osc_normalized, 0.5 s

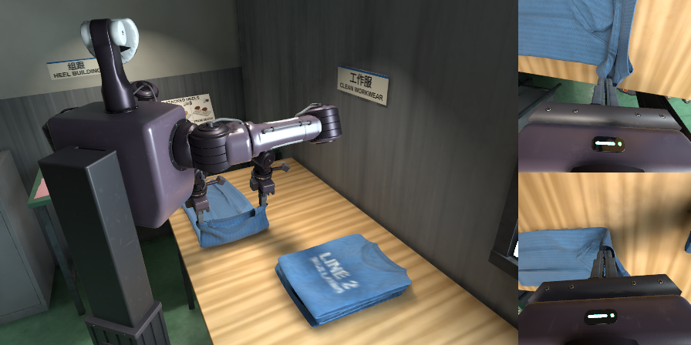R 463 -191 143, 13 11 -98, -73 -67 -17, 2. L 299 -16 144, 13 12 -99, -73 -66 -17, 2. Base. Camera -629 -617 842, 84 33 -44, 34 -94 -6

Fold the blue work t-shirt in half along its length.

[0.073, 0.071, 0.066, 0.000, 0.000, 0.000, 0.98, 0.075, 0.068, 0.066, 0.000, 0.000, 0.000, 0.99, 0.000, 0.000, 0.000]
